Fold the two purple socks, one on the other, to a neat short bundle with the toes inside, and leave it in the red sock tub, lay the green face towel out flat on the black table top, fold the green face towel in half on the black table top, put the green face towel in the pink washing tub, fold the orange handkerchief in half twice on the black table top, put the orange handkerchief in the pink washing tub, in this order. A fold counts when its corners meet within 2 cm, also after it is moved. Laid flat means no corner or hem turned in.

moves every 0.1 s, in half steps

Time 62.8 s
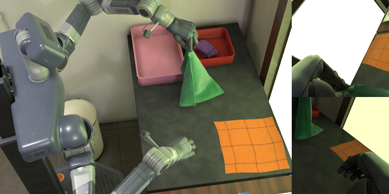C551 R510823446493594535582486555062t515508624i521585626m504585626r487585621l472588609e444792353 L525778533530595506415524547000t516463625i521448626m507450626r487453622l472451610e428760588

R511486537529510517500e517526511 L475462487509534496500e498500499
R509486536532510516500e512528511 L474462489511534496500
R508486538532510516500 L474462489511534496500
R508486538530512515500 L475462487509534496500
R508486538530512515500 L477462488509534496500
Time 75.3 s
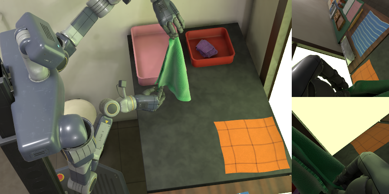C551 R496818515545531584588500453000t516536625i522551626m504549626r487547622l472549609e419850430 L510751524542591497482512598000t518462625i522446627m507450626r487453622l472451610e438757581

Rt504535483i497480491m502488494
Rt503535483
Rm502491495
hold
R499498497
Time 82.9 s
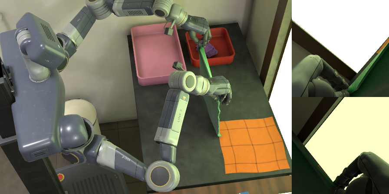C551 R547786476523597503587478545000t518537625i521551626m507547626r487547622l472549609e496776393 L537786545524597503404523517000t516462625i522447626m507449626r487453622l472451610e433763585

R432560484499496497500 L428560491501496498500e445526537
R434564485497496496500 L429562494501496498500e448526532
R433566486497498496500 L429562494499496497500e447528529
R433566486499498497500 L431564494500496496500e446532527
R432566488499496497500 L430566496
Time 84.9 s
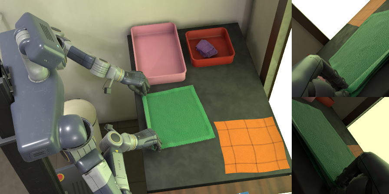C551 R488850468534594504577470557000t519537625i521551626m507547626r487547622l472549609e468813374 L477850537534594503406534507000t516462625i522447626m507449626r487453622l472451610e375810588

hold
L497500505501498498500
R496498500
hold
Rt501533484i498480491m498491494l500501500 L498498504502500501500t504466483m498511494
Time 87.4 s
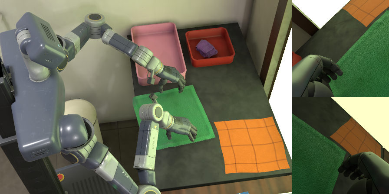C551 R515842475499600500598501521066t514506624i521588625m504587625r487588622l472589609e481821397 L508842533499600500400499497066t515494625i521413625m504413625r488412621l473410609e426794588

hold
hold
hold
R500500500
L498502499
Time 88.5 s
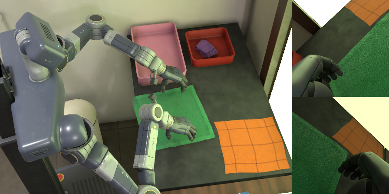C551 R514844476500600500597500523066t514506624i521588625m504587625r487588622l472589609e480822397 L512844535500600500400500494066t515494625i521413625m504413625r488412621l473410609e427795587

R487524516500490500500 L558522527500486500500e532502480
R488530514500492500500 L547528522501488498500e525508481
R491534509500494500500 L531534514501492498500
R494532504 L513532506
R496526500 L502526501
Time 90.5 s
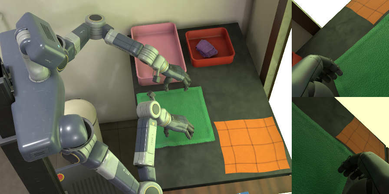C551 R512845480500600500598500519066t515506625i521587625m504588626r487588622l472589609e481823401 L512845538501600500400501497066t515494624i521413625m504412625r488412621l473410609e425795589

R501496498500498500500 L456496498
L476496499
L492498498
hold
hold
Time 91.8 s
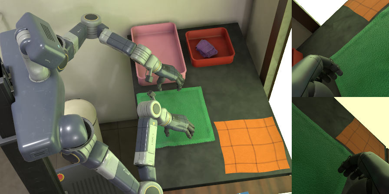C551 R513844480500600500598500520066t515506625i521587625m504588626r487588622l472589609e482823401 L506844537500600500400500497067t515494624i521413625m504412625r488412621l473410609e421795590

R498528499l500497500 L497528496e499510497
R499534497t500504500i500494500m500495500r500495500l500498499 L497534496m500505500r500505500l500505500e499510497
R498532499t500504500i500495500m500495500r500495500l499502499 L497532496t500496500i500505500m500505500r500505500l500505500
R498528499t500504500i500495500m500495500r500495500l499503498 L496528498t500496500i500505500m500505500r500505500l500505500
R496522498t500504500i500495500m500494500r500495500l499506498 L498522499t500496500i500505500m500505500r500505500l500505500
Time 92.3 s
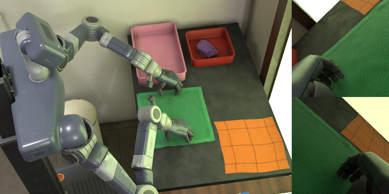C551 R513853480500600500598500520052t515512625i521578625m504580626r488580622l473582611e477826400 L506852537500600500400500497052t515488624i521421625m504420625r488420621l473419609e420799589

R498512499t500504500i500495500m500494499r500495500l499508498 L498512499t499496500i500505500m500505500r500505500l500505500
Rt500504500i500495500r500495500 Lt500496500i500505500m500505500r500505500l500505500
Rt500505500i500495500m500495500r500495500 Lt500496500i500505500r500505500l500505500
Ri500495500m500496500r500495500 Lt500495500i500505500m500504500r500505500l500505500
Rt500505500i500495500m500496501r500495500 Lt500495500i500505500m500504500r500505500l500505500
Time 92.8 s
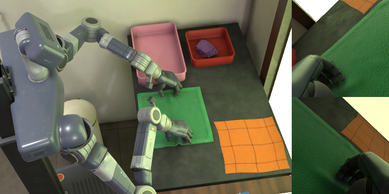C551 R513853480500600500598500520043t515514625i521572625m504573625r488572622l472590609e477827400 L506853537500600500400500497042t515484624i521428625m504426625r488428621l473426609e420800589

Rt500505500i500495500m500496500r500495500 Lt500495500i500505500m500504500r500505500l500505500
Rt500505500i500495500m500496500r500495500 Lt500495500i500505500m500504500r500505500l500505500
Rt500506500i500495500m500495500r500495500 Lt500495500i500505500m500504501r500505500l500505500
Ri500495500r500495500 Lt500494500i500505500m500504501r500505500l500505500
Rt500506500i500495500m500496501r500495500 Lt500494500i500505500m500504500r500505500l500505500
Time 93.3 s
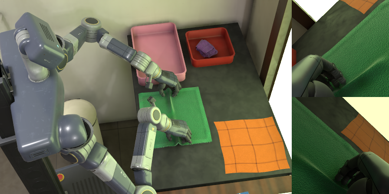C551 R513853480500600500598500520033t515518625i521565625m504566625r488565622l472590609e477827400 L506853537500600500400500497030t515478625i521435625m504432625r488435622l473434609e420800589

Rt500506499i500495500m500496500r500495500 Lt500494500i500505500m500505500r500505500l500505500
Rt500507499i500495500m500496500r500495500 Lt500494500i500505500m500505500r500505500l500505500
Ri500495500m500495500r500495500 Lt500494500i500506500m500505500r500505500l500505500
Rt501505500i500495500r500495500 Lt500494500i500506500m500505500r500505500l500505500
Ri500495500m500496501r500495500 Lt500493500i500506500m500505500r500505500l500505500
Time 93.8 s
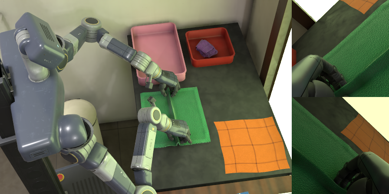C551 R513853480500600500598500520020t515524624i521558626m504560625r488557622l472590609e477827400 L506853537500600500400500497015t515470625i521442626m504440625r488443622l472442609e420800589

Rt500504500i500494500m500496500r500495500 Lt500493499i500506499m500505500r500505500l500505500
Rt500504500i500494500m500496500r500494500 Lt501493499i500506499m500505500r500505500l500505500
Rt500505500i500494499m500495500r500494500 Lt501493499i500506499m500505500r500505500l500505500
Rt500505500i500494499r500494500 Lm500505500r500505500l500505500
Rt500505500i500494499m500496500 Lt500498500m500505500r500504500
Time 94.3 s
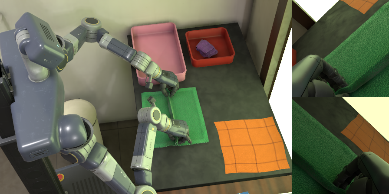C551 R513853480500600500598500520010t515527625i521551626m504553625r488549622l472590609e477827400 L506853537501600500400501497005t515466625i522447626m504446626r488450622l472450609e420800589

Rt500506500m500496500 Li499501499m500506499
Rt500502500m500496500 Lm500507499
Rm500496500 Lt501484495i499508497m500504497
Rt501509498i499497499m500499499 Lt503472489i499514495m501506496
Rt502522493i499491496m500497497 Lt505463483i498519492m501509495
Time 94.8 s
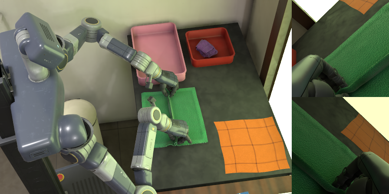C551 R513853480500600500598500520006t515528625i521549625m504549625r488547622l472590609e477827400 L506853537500600500400500497003t514465625i521448626m504448626r488453622l472452609e420800589

Rt504533487i498485493m500494496l501499500 Lm501509495
Rt504535485i498483492m500492496
Rl500499500 Lm500510495
Rl500498501
R499504497 L498502499t503465483
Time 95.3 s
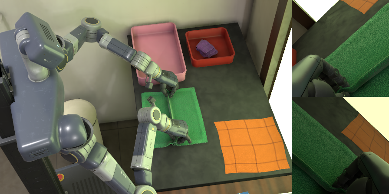C551 R513853480500600500598500520002t514532624i520548625m503549624r488547622l472589609e477827400 L506853537500600500400500497001t516464625i524449626m503448625r488453622l472452609e420800589

R499492497t504534485i499482491m502492496 L498490499i495518492
R497476496l500501500 L498474499
R496452498e523480507 L496450500t503465483
R492432498501498498500m500491496e531470509 L492430498501498498500i497519491
R484420496500498496500e534468513 L483420498500498496500
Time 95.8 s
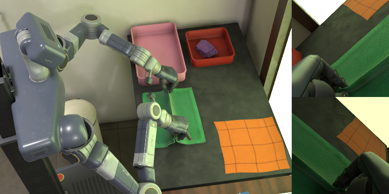C551 R512844479500600500598500521002t515532624i520549625m505550625r488546622l472588610e481823401 L505843537501600500400501496001t515464625i521448626m503449625r488453622l472452609e421795590

R473416495499498493500e533468519 L472416497501498494500
R464414495500498491500e534466522 L463416497502496492500
R458414495501496489500t504534485e536460522 L458416495500496491500
R454418493501496489500e544436515 L454418494501496489500
R457428492500496491500e548414506 L455428495501496489500
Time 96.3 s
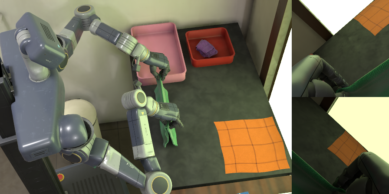C551 R503821478509600501597491523001t515533624i520549625m503549625r488546622l472588610e491811406 L496821536509600501401509493000t516464625i523448626m503449625r488453622l472452609e416786594

R470464494500496496500e530438495 L470464496
R488504496e506474483 L489504499499498502500
R518534500500498504500e493484465 L517534502499498506500
R540546505498500508500e495478457 L540546505501500507500
R554546505499500511500e491490464 L554546505500500509500
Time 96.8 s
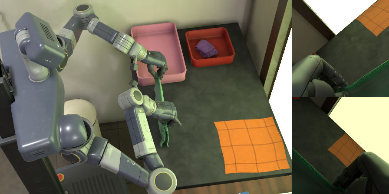C551 R502821478509600501596491526001t515533624i520549625m503549625r488546622l472588610e494800400 L495821536509600501401509491000t516464625i523448626m503449625r488453622l472452609e417786594

R560544506500500509500e488506474 L557542506500500509500
R561544504500500509500 L559542507498500508500
R560544506500500509500 L559542507498500508500e539510480
R560546506500500509500 L557544506500500509500e543506477
R560546506498500508500e490528506 L557544506500500509500e542510474
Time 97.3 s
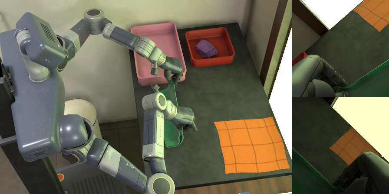C551 R519834480499600500597501525001t515532624i520549625m503549625r488546622l472588610e492803397 L512834538499600500400499491000t516464625i523448626m503449625r488453622l472452609e427789589

R561548504498500508500e492528512 L557544506498500508500e541514472
R558546505500500509500e496516512 L556544508499500506500e542512470
R554542505501500507500e503508513 L553540506499500506500
R551538506499500506500 L548534506501500507500
R547532504499500506500 L546528506501500507500
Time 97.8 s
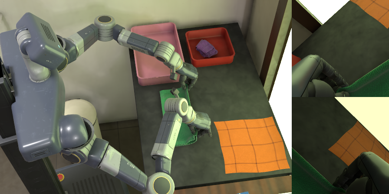C551 R534845482491600499596509525001t515532624i520549625m503549625r488546622l472588610e492806401 L527845540491600499401491491000t516464625i523448626m503449625r488453622l472452609e438792581

R546526503499500506500 L544522506499500506500
R538522501499500506500 L536518505497500505500
R529516501 L525512504500500504500
R513508500 L513506502
R503502499500500500500
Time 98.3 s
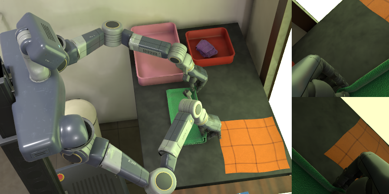C551 R542850483486599498596514525001t515532624i520549625m503549625r488546622l472588610e493807404 L536850541486599499401486492000t516464625i523448626m503449625r488453622l472452609e446793574

hold
hold
Rr500501500 L497498501t504465484l500499500
R498498499t502520493i500495498m501503500r498511502l500502499 L497496501t502480492i498506497m501498499r499491502l496491502
Rt501493500i502523503m500521502r497526503l500503499 Lt499510500i500479502m500478501r498472503l496475503
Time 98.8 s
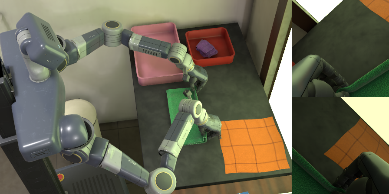C551 R543850483486599498596514525002t515533624i520550625m504551625r487552623l472588610e493807404 L536850541486599499401486492002t516463625i522447626m503447625r487448623l470447611e445793574

R498496499t500474500i501536501m500538501r499538501 L497496501t499529500i500468501m500466501r498462501l501464500
R498496499t500468500i500537499m500535500r501532498 Lt499536500i499464499m501470500r500472499l504473499
R500494500i499522498m500520499r501516498l501502499 L498494499t500527499i498479497m501484499r502487498l504482497
R500484500t500490499i500510498m500508498r501508498 L501484498t500511499m501492499r502492498l502490497
R500472500501500498500t500498500m500502499 L499472497499500497500t500502500e504484502
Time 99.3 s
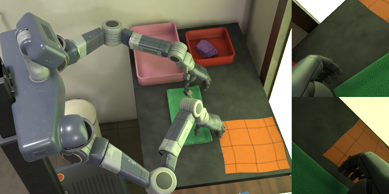C551 R543849483486599498596514525069t515504624i521588626m504588626r487586622l473589609e493806404 L536848541486599499401486491069t515496624i521411625m504414625r487415623l472412610e445792574

R495462502501502489500i500501500 L495464497501504489500i500499500l500497499e490482515
R490460502503506481500 L490460497501506480500
R487470503503508477500r500501500e499494488 L489468495500506478500
R487480503504506479500 L489480495502506479500
R493490501502502487500 L493492496502504487500
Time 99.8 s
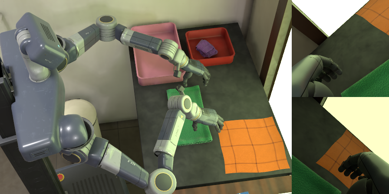C551 R541840483503600501598497521070t515504624i521589626m504589625r487590622l473588609e493804402 L534840540503600500400503496070t515496625i521410625m504411625r488410622l472409609e440790580

hold
hold
hold
R497518501t500505500i500497500m500496500r500496500l499499500 L500518496t500497500i500506500m500504500r500504500l500504501
R497538501i500496500m500495500l499498500 L502536492t500496500m500505500l500505501
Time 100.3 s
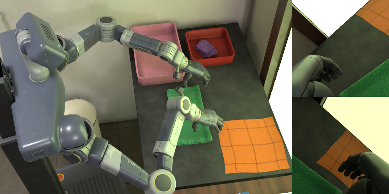C551 R541843484503600501598496521067t515506624i521588626m504587625r487588622l473586610e493805402 L535843539503600500400503497067t515495625i521413625m504413625r488412622l472411609e439792580

R499546502500502500500t500505500i500496500m500495500r500496500l499499500 L501546494i500506500m500505500r500504500l500505500
R499542502t500505500i500496500m500495500r500495500l499501499 L500544496t500497500i500506500m500505500r500505500l500504500
R497538501t500505500i500496500m500495500r500495500l499503498 L499538497t500497500i500505500m500505500r500505500l500504500
R498530499t500505500i500496500m500495500r500495500l499503498e496508500 L498528499t500497500i500505500m500505500r500505500l500505500e501510494
R498516499t500504500i500495500m500495500r500495500l499508498 L498516499t500497500i500505500m500505500r500505500
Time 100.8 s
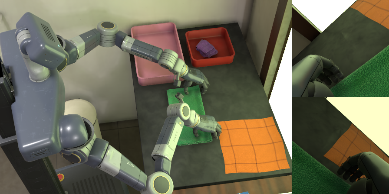C551 R542852484504600501598496520054t515511624i521582626m504580625r487581622l473582611e491810402 L535852539503600500400503496055t515491625i521421625m504421625r488419622l472419609e439797578

Rt500505500i500495500m500495500r500495500 Lt500496500i500505500m500505500r500505500l500504500
Ri500495500m500495500r500495500 Lt500496500i500505500m500505500r500505500l500504500
Rt500505500i500495500m500495500r500495500 Lt500495500i500504500m500505500r500505500l500505500
Ri500495500m500496500r500494500 Li500504500m500505500r500506500l500504500
Ri500494500m500496500r500494500 Lt501495500i500504500m500505500r500506500l500504500
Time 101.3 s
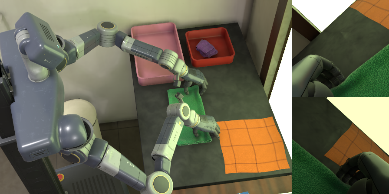C551 R541852484503600501598497520045t515513624i521574626m504572625r487573622l472590609e491810402 L535852538503600500400503496045t514488624i521428625m504428625r488428622l472425609e439797578

Rt500505500i500494500m500496500r500494500 Lt501494500i500504500m500505500r500506500l500505500
Ri500494500m500496500r500494500 Lt501494500i500504500m500505500r500506500l500505500
Rt500501500i500494500m500496500r500494500 Lt501494500i500504500m500505500r500506500l500505500
Ri500494500m500496500r500494500 Lt500493500i500504500m500505500r500506500l500505500
Ri500494500m500496500r500494500 Li500504500m500505500r500506500l500505500
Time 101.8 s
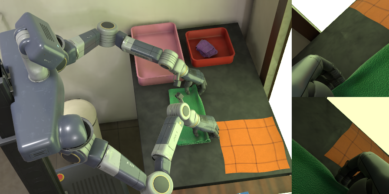C551 R541852484503600501598497520037t515513624i521565626m504566625r487564622l472590609e491810402 L535852538503600500400503496033t514483625i521434625m504436625r488437622l472433609e440797578

Ri500494499m500496500r500494500 Lt500493500i500504500m500505500r500506500l500506500
Ri500494499m500496500r500494500 Lt501493500i500504500m500505500r500506500l500506500
Ri500494500m500496500r500494500 Lt501493500i500504500m500505500r500506500l500506500
Rm500496500r500494499 Lt501493500i500504500m500505500r500506499l501506500
Ri500496500m500495500r500494499 Lt500492500i500504500m500506500r500506499l501506500
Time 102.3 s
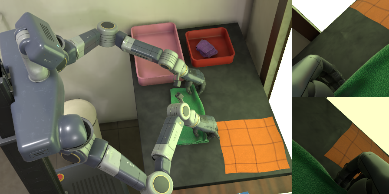C551 R541852484503600501598497520031t515513624i521557626m504560625r487555622l472590609e491810402 L535852538503600500400503496019t515476625i521440625m504443626r488446622l472442609e440797578

Ri500494500m500495500r500494500 Lt500492500i500505500m500506500r500506500l500506500
Ri500494500m500495500r500495500 Lt500492499i500505500m500506499r500505500l500506500
Ri500494499m500495500r500495500 Lt500491499i500505500m500506499r500505500l500506500
Ri500493498m500495500 Lt501496499i500505500m500507499
Rm500495500 Li500506499
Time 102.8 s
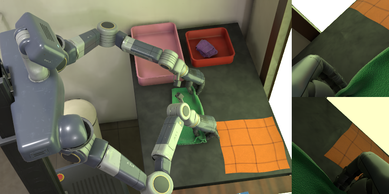C551 R541852484503600501598497520023t515513624i521548625m504552625r487548622l472590609e491810402 L535852538503600500400503497009t515471625i521446626m504449627r487452622l472450610e439797578

Rm500495500 Li500506499
Rm500495500 Li500506499
Rt501512500m500499499 Lt500495499i500503499
Rt502525496i499493497m501497497 Lt501482496i499507497m500506497
Rt503537491i498486494m501494496l501499500 Lt503470490i499512494m501509495
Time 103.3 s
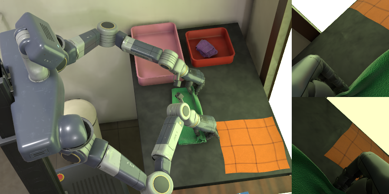C551 R541852484503600501598497520009t516522624i521546624m504548624r487547622l472590609e491810402 L536852538504600500400504497005t514472625i521451625m504451626r487453622l472451610e439797578

Rt503535489i498484492m501492496 Lt504462484i498516492m501512493
Rm500491497l501499500 Lt505462484i498516492
Rt502530490m500491497l500498501 Lm500511494
Rt502531489
Rt503532489
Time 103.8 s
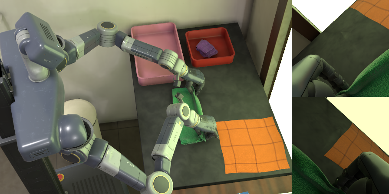C551 R541853484503600501598497520004t516527623i521546624m503545624r487547621l472588610e491810402 L535852539504600500400504496003t516468625i523450626m508451627r487453622l472451610e439797578

R499502497l500501500 L497502501
R495492497 L493490501
R488474496t502531488 L485472499
R477450497t502531488 L477450497499500497500
R469432495499500497500 L469432495i496519491e485470521
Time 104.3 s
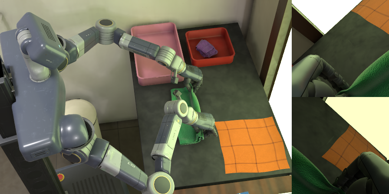C551 R538845483504600501598496520003t516528624i521547625m503545625r487547621l472588610e491809401 L532845538504600500400504496003t516468625i523449626m508451627r487453622l472451610e437795580

R462422495 L464420495501500498500e484462523
R462418496501500498500 L462418496501500498500e485462521
R458414499502500496500e517464502 L459416497499500497500e479464523
R455412500500500496500e519458507 L455412500499500497500e476462521
R453408501500500496500e520456514 L450408502500500496500e474460520
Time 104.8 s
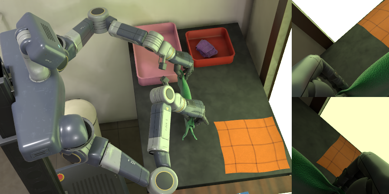C551 R529825483507600502598493520003t516528624i521547625m503545625r487547621l472588610e495799401 L523825538507600500400507496003t515468625i521449626m508451627r487453622l472451610e432785587

R448410505500500496500e521456522 L448410505500500496500e472460524
R446420522500498496500e524456541 L446420522500500496500e459466524
R448434545e528440556 L446434545
R451460571499496497500e526432573 L451462571501498498500
R456484592499494497500e519430581 L456484592501496498500
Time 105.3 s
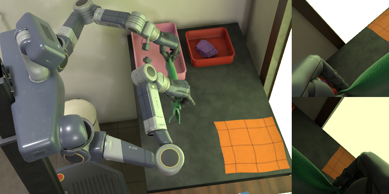C551 R514806495511599502597489522003t516529624i521548625m503545625r487547621l472588610e501784414 L508806550511599501401511495003t515468625i521449626m508451627r487453622l472451610e418778594

R459498600500494500500e511450589 L459498600498494499500
R461500599500494500500e501474599 L459500598498494499500
R462500597498494499500e495484598 L460500596500496500500
R462500597499494497500 L461500599500496500500
R462500597501494498500 L461500599501494498500
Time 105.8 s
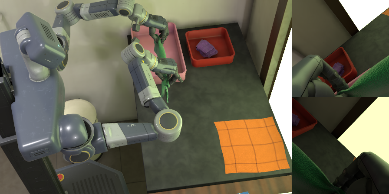C551 R504806522512599501595488528003t517529624i521548625m503545625r487547621l472588610e501776440 L497806577512599500401512491003t515468625i521449626m508450627r487453622l472451610e396783598

R460502596501494498500 L460500596501494498500e445518499
R461500595501494498500e467488588 L460500596e450512497
R463500596501494498500e461488586 L460500596500496500500e460514495
R463500596501494498500e453492584 L462500597500494500500e469510495
R462502597501494498500e447494583 L462500597501494498500e473510495
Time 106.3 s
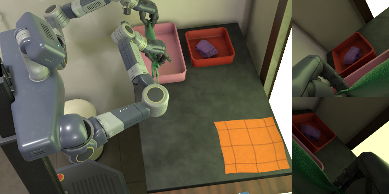C551 R494806550513599501594488533003t517529624i521548625m503545625r487547621l472588610e491773465 L487806605513599501402513486003t515467625i521449626m508450627r487453622l472451610e383787597

R463500596501494498500e439494581 L460500596501494498500e478510495
R463504591501494498500 L462504593e484506496
R470522572501494498500 L469522574503496499500
R482544549501496498500 L481542551
R497562523 L495560524
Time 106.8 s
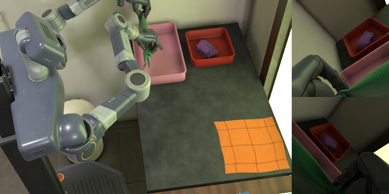C551 R486813570514599501592487537003t517529624i521548625m503545625r487547621l472588610e476774482 L480813625514599502402514483003t515467625i521449626m508450627r487453622l472451610e379791596

R510570507 L508566506501498498500
R521570499501500498500 L518566500e509536491
R528566498502500496500 L525564499501500498500e517530493
R532562498503500495500 L531560500502500496500e523530494
R536560500500500496500 L535558502501500494500e526532493
